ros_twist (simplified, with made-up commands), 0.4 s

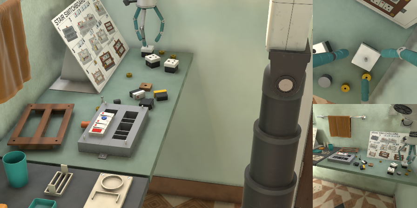R 513 -680 72, -1 0 -100, -3 -100 0, 64, tips 0 -39 199, 33 19 199, -33 19 200. Base. Camera 88 1057 779, 19 -85 -49, -98 -21 -1

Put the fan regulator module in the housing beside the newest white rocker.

twist: {linear: {x: 0.000, y: 0.000, z: -0.064}, angular: {x: -0.01, y: -0.01, z: 0.02}}
gripper: {position: 0.065}
thumb: {thumb_x: 0.000, thumb_y: 0.000, thumb_z: 0.000}
index: {index_x: 0.000, index_y: 0.000, index_z: 0.000}
middle: {middle_x: 0.000, middle_y: 0.000, middle_z: 0.000}
cmd_vel: {linear: {x: 0.000, y: 0.000}, angular: {z: 0.000}}
